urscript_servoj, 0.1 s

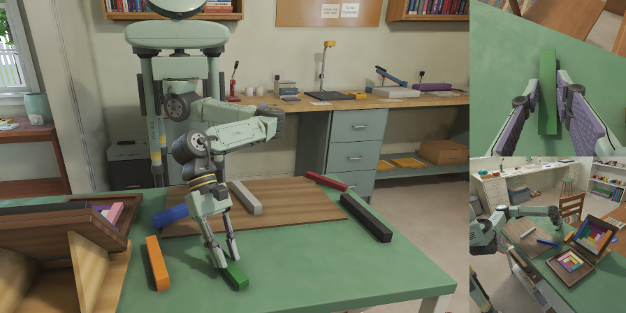R joints -56 86 87 106 127 84 -75, 846 83 38, 54 24 -81, 41 -91 0, 24. Torso joints 618. Camera 1313 30 450, -92 14 -37, 16 99 -1
servoj([-0.9755, 1.5078, 1.5214, 1.8552, 2.2219, 1.4629, -1.3111])
rq_move(205)
set_torso([0.618])

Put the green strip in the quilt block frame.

servoj([-0.9708, 1.5464, 1.4720, 1.8501, 2.1695, 1.4944, -1.2912])
rq_move(217)
